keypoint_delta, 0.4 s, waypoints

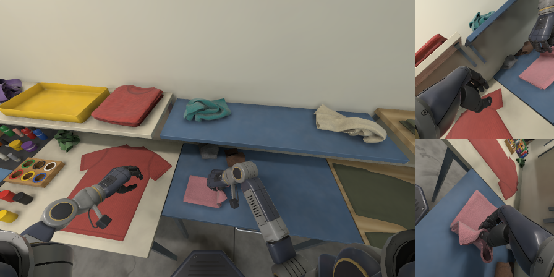R 46 687 305, 16 98 15, -97 13 19, 0, tips 14 40 124, 22 52 126, 3 52 124, -13 47 121, -28 49 110. L -279 565 278, 20 91 38, -43 42 -80, 20, tips 15 -29 124, 21 -65 126, 4 -65 125, -13 -65 122, -28 -66 109. Base. Head 0 48. Camera 1566, 0 74 67, 100 0 0

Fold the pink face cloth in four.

R450501509526492498526497498t506536479i497476488m501491495r500500500l500500500 L499500499499502498503498505t500500500i500499500m500500500l500501500 B500500500 E500501
